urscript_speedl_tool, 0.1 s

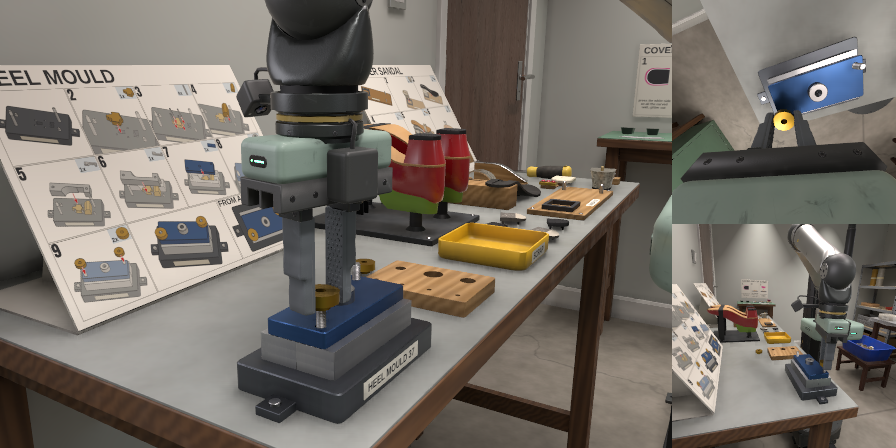R -13 168 461, -1 100 0, 72 1 69, 27. Camera 1060, 0 24 97, 100 1 0

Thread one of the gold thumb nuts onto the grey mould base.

speedl(in_tool([-0.001, -0.001, 0.022, 0.00, 0.00, 0.00]), a=5)
rq_move(255)
